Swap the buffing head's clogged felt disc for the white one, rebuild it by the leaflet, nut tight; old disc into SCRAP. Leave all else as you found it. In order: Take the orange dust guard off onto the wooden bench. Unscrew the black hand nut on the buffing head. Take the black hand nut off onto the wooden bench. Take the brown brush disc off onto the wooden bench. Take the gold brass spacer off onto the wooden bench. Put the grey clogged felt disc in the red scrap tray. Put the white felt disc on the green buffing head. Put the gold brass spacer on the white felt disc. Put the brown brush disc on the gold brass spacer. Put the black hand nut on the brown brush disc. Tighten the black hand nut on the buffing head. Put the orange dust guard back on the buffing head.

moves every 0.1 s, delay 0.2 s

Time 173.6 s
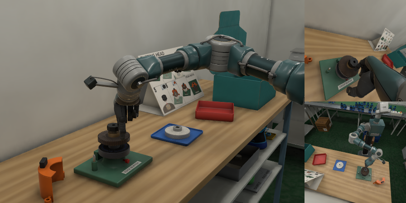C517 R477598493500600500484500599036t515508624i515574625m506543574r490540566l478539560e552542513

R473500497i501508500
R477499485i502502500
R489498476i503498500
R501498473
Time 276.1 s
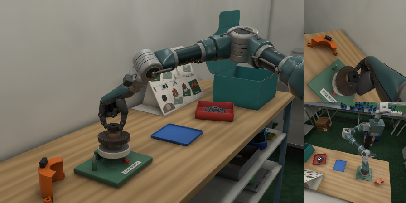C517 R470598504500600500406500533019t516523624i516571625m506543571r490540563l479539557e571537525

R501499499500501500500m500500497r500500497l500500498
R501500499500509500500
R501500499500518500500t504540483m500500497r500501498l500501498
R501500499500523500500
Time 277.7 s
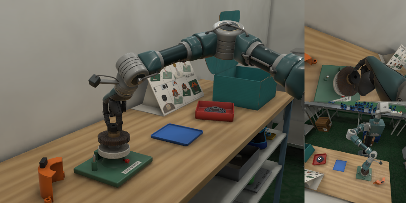C517 R469598503499600500450499586017t501525622i518568624m506545563r490543556l478541551e558532516

hold
R503499498500494500500
R504498498500487500500t519533489i502469487
R504498498500490500500t507511498i500489497
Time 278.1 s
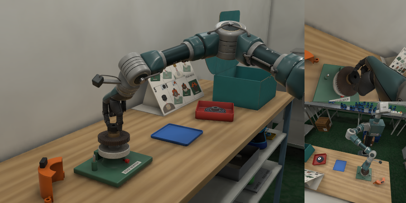C517 R469598503499600500444499583017t504524623i518569625m506545563r490543556l478541551e560533517

Rt497500500i499500500
Rt496499499i499500500
Rt498498500i499500500
Rt499497499i500500499
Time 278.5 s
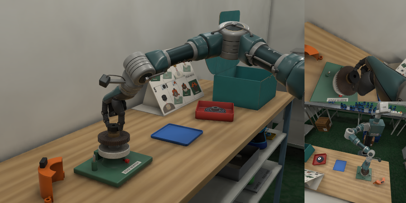C517 R470598503499600500436499577020t504523623i518573625m506545563r490543556l478541551e562533519

Rt502493500i500503500m500500502r500499501l500499501
Rt506488501i498511500m500499506r500499502l501497503
Rt508491501i497514500m500498507r500498506l500498505
Rt508496501i498507500m500499507r500499504
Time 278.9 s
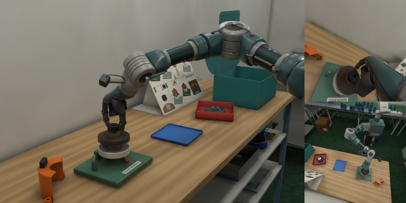C517 R470598503499600500437499578030t506516623i518578625m506544565r490542557l478540552e562533519

R500499499t506503501i498496500m500500506r500499507l500500506
R500492499i499494500
R498485497i500495500l501500503
R492480492499503503500t501504500i501497500
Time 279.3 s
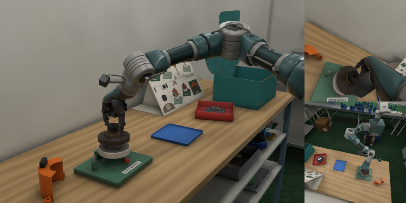C517 R470598503499600500437499577034t514513624i515582625m506543573r490540564l478539558e562533519

R486481485498508505500t501513498i501489499m500500498r500500498l501501498
R479488478497512508500t500502500i500496500m500501500r500500501l500501500
R475496473496515509500t500496500i500502500m500500501r500500501l500500501
R473500471496516510500
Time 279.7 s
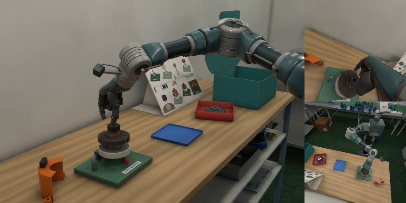C517 R465590500494600498443498582021t515522624i516574625m506543573r490540565l479539559e560531516

R473499471496517511500
R474500471496517511500
R474500471496516511500
R474500470496516511500
